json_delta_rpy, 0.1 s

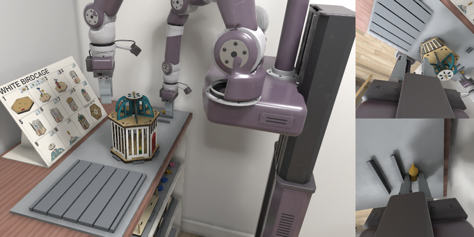R 364 -326 21, 0 0 -100, -4 -100 0, 20. L 419 145 286, -1 -1 -100, 38 -93 1, 39. Base. Camera 29 847 625, 22 -86 -46, -96 -27 4

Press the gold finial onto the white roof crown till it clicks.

{"right": {"grip": 0.00}}
